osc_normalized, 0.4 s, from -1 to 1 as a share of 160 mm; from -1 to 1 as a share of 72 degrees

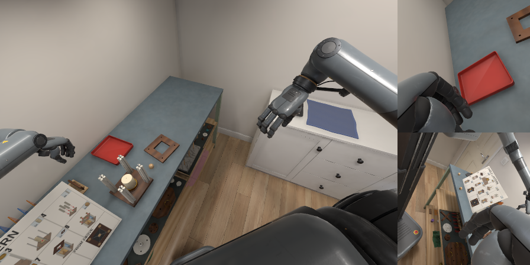R 370 -400 405, -1 0 -100, -17 99 0, 64, tips 17 6 124, 27 87 125, 6 87 125, -16 87 121. L 665 377 212, -10 16 -98, -88 45 17, 16, tips 17 -30 123, 25 -63 124, 6 -63 125, -14 -64 121. Base. Camera 122 -27 803, 61 -23 -76, -35 -94 0

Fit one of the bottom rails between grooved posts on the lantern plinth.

[0.000, 0.000, 0.000, 0.000, 0.000, 0.000, -0.33, 0.000, 0.000, 0.000, 0.000, 0.000, 0.000, 0.000, 0.000, 0.000, 0.000, 0.000, 0.000, -0.116, 0.265, -0.264, 0.025, 0.017, -0.210, 0.63, -0.006, 0.036, 0.006, 0.000, -0.023, 0.003, 0.000, -0.012, 0.001, 0.000, 0.000, 0.000, 0.000, 0.000, 0.000]
